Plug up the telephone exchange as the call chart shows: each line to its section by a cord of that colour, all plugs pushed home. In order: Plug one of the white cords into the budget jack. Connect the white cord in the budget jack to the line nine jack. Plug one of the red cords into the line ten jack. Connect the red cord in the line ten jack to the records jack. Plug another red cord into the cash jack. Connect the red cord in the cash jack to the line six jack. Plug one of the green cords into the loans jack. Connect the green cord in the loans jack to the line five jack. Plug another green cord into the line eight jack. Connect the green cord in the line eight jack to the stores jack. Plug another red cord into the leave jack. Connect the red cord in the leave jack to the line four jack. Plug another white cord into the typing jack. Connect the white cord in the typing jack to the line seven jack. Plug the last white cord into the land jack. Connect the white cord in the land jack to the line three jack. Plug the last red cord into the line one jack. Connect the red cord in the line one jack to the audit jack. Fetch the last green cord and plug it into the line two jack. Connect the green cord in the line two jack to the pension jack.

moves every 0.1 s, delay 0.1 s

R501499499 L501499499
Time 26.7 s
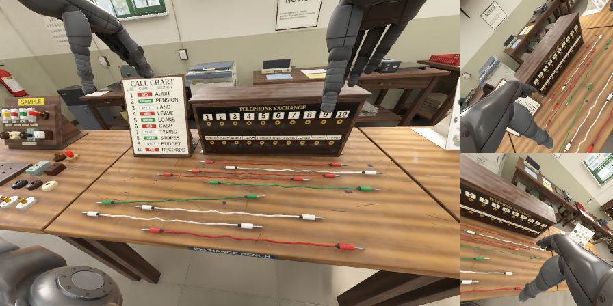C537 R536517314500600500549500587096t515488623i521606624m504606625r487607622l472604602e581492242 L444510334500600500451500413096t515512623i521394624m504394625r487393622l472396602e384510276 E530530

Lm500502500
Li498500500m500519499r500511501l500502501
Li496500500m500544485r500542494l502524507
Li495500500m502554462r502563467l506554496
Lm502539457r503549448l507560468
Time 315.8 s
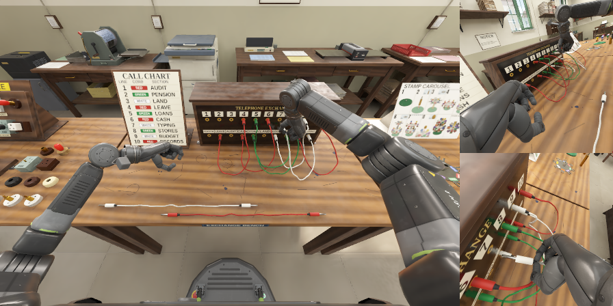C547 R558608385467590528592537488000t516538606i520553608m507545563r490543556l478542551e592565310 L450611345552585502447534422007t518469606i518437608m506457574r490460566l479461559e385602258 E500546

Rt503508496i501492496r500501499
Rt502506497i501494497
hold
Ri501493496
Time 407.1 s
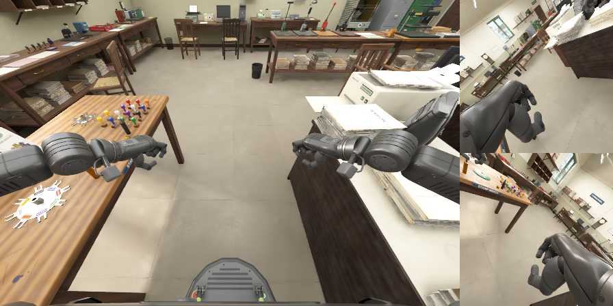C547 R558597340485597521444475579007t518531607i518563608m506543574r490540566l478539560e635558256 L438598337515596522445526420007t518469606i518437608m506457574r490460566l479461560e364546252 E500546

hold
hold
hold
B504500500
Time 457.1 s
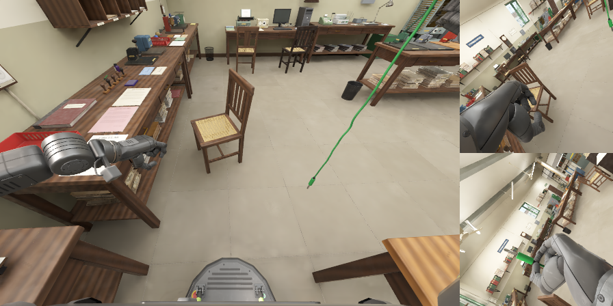C547 R579493343465479591593500536000t517537607i519552608m506545563r490543556l478542551e624561283 L438598337515596522445527420007t518469606i518437608m506457574r490460566l479461560e363546252 E500546

B534499479
B536499478
B538499477
B541499474
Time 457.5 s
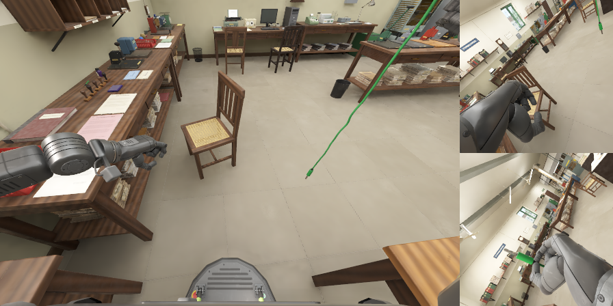C547 R579493343465479591593500536000t517537607i519552608m506545563r490543556l478542551e624561283 L438598337515596522446527420007t518469606i518437608m506457574r490460566l479461560e364546252 E500546

B544499472
B547499471
B550499470
B552499468
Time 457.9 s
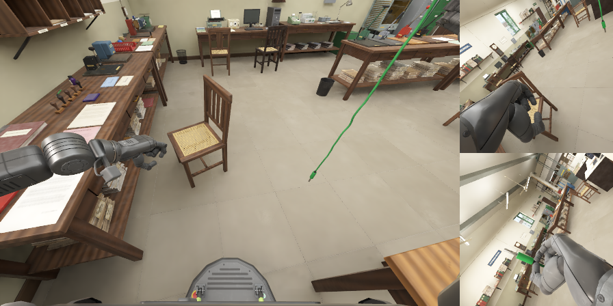C546 R579493343465479591593500536000t517537607i519552608m506545563r490543556l478542551e624561283 L438598337515596522446527420007t518469606i518437608m506457574r490460566l479461560e364546252 E500546

B554498466
B555498465
B558498464
B560498463
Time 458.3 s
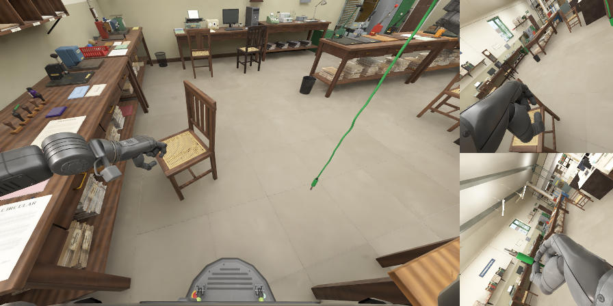C547 R579493343465479591593500536000t517537607i519552608m506545563r490543556l478542551e624561283 L438598337515596522445527420007t518469606i518437608m506457574r490460566l479461560e364546252 E500546

B562498462
B562498461
B564497460
B567497459
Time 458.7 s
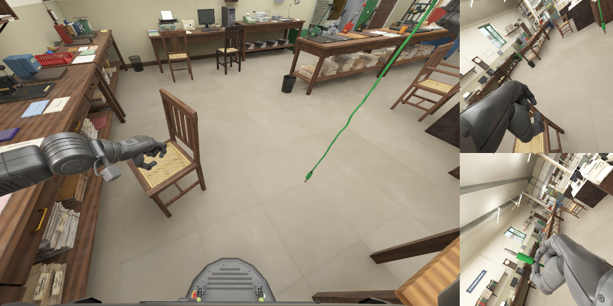C547 R579493343465479591593500536000t517537607i519552608m506545563r490543556l478542551e624561283 L438598337515596522446527420007t518469606i518437608m506457574r490460566l479461560e364546252 E500546

B568497458
B569498457
B569498457
B570497456
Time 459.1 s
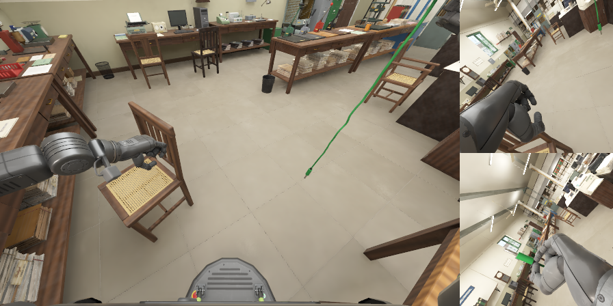C547 R579493343465479591593500536000t517537607i519552608m506545563r490543556l478542551e624561282 L438598337515596522445526420007t518469606i518437608m506457574r490460566l479461560e364546251 E500546

B571497456
B571497456
B572497456
B573497455
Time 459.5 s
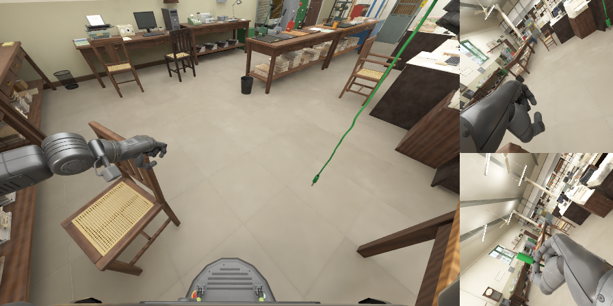C547 R579493343465479591593500536000t517537607i519552608m506545563r490543556l478542551e624561283 L438598337515596522445526420007t518469606i518437608m506457574r490460566l479461560e364546252 E500546

B573497455
B572497455
B572497455
B571497455
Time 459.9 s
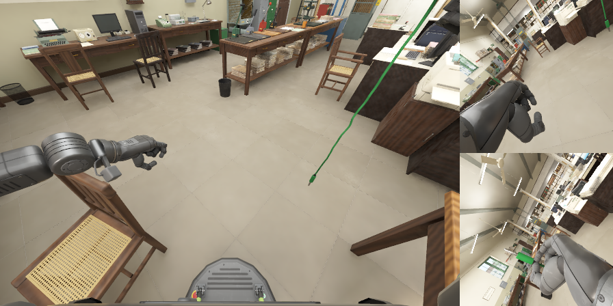C547 R579493343465480591593500536000t517537607i519552608m506545563r490543556l478542551e624561282 L438598337515596522445526420007t518469606i518437608m506457574r490460566l479461560e364546251 E500546

B571497456
B572497456
B570497457
B568497457
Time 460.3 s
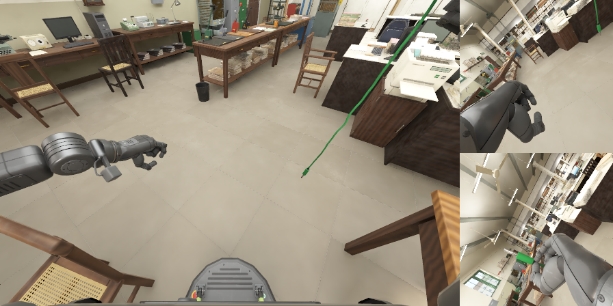C547 R579493343465480591593500536000t517537607i519552608m506545563r490543556l478542551e624561282 L438598337515596522445526420007t518469606i518437608m506457574r490460566l479461560e364546251 E500546

B568497457
B568497458
B566498459
B564498460
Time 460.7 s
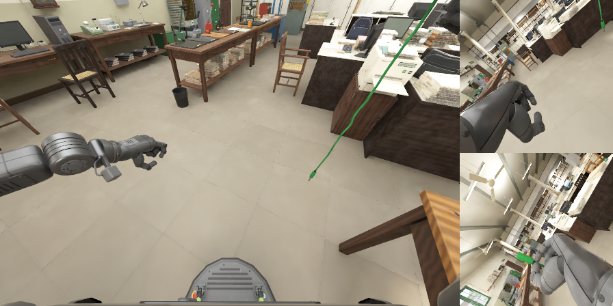C547 R579493343465480591593500536000t517537607i519552608m506545563r490543556l478542551e624561282 L438598337515596522445526420007t518469606i518437608m506457574r490460566l479461560e364546251 E500546

B563498460
B562498462
B561498463
B558498464
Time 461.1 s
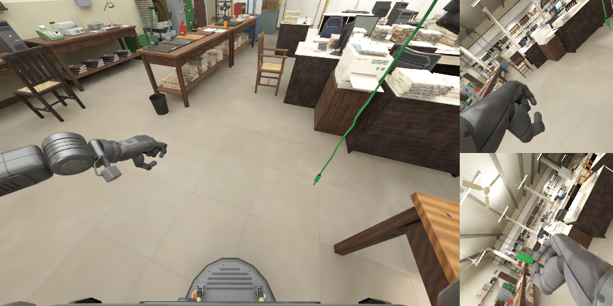C547 R579493343465479591593500536000t517537607i519552608m506545563r490543556l478542551e624561282 L438598337515596522445526420007t518469606i518437608m506457574r490460566l479461560e364546252 E500546

B556498465
B554498466
B551498468
B548499470
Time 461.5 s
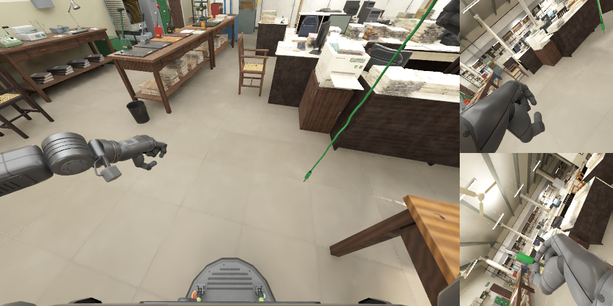C547 R579493343465480591593500536000t517537607i519552608m506545563r490543556l478542551e624561282 L438598337515596522445526420007t518469606i518437608m506457574r490460566l479461560e364546251 E500546

B547499471
B544499473
B541499475
B538499476
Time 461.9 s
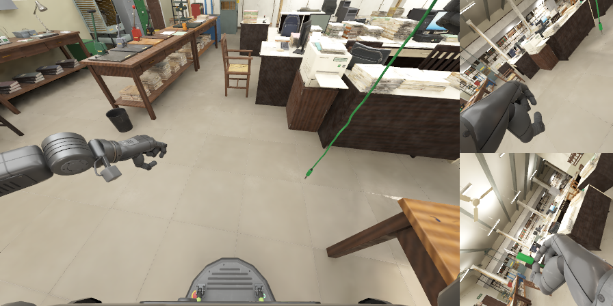C547 R579493343465480591593500536000t517537607i519552608m506545563r490543556l478542551e624561282 L438598337515596522445526420007t518469606i518437608m506457574r490460566l479461560e364546251 E500546

B536499478
B533499480
B530500481
B526500483
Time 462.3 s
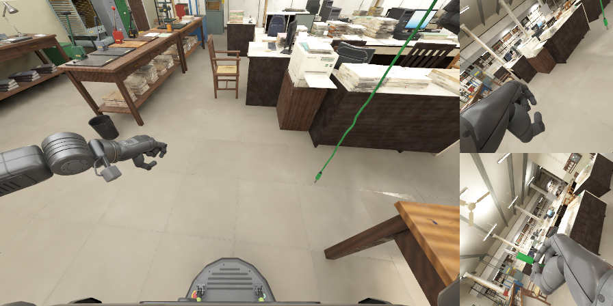C547 R579493343465480591593500536000t517537607i519552608m506545563r490543556l478542551e624561282 L438598337515596522445526420007t518469606i518437608m506457574r490460566l479461560e364546251 E500546

B523500485
B521499487
B518500489
B514500492
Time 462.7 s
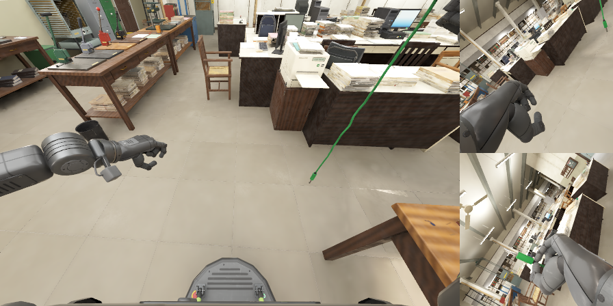C547 R579493343465479591593500536000t517537607i519552608m506545563r490543556l478542551e624561282 L438598337515596522445526420007t518469606i518437608m506457574r490460566l479461560e364546251 E500546

B511500494
B508500495
B505500497
hold
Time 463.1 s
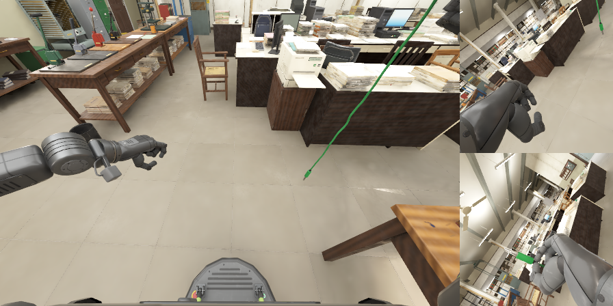C547 R579493343465479591593500536000t517537607i519552608m506545563r490543556l478542551e624561282 L438598337515596522445526420007t518469606i518437608m506457574r490460566l479461560e364546251 E500546

hold
hold
hold
hold
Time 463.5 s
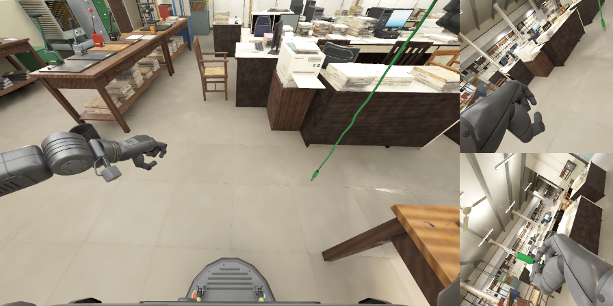C547 R579493343465479591593500536000t517537607i519552608m506545563r490543556l478542551e624561283 L438598337515596522445526420007t518469606i518437608m506457574r490460566l479461560e364546252 E500546

hold
hold
hold
hold
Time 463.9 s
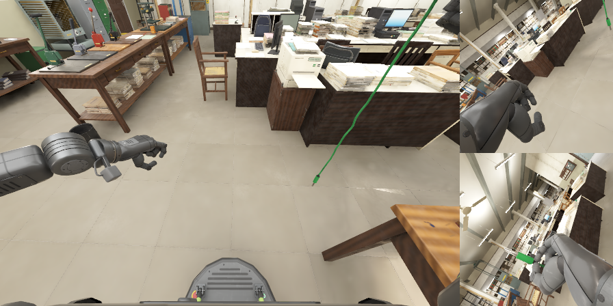C547 R579493343465479591593500536000t517537607i519552608m506545563r490543556l478542551e624561283 L438598337515596522445526420007t518469606i518437608m506457574r490460566l479461560e364546252 E500546

hold
hold
hold
B501500499
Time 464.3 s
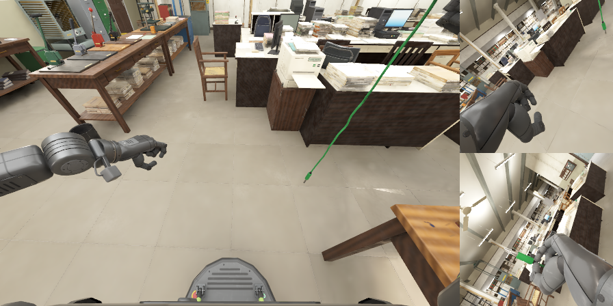C547 R579493343465479591593500536000t517537607i519552608m506545563r490543556l478542551e624561283 L438598337515596522445526420007t518469606i518437608m506457574r490460566l479461560e364546252 E500546

B504500497
B508500495
B511499494
B514499492
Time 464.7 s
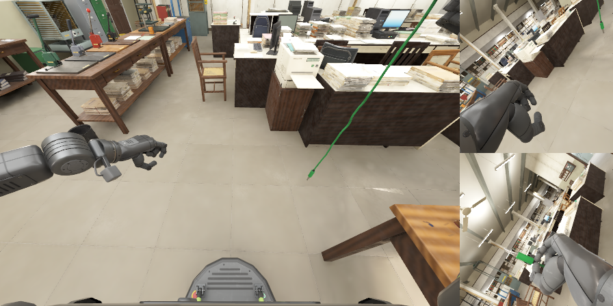C546 R579493343465479591593500536000t517537607i519552608m506545563r490543556l478542551e624561283 L438598337515596522446527421007t518469606i518437608m506457574r490460566l479461560e364546252 E500546

B517499489
B520500487
B523499486
B526499484
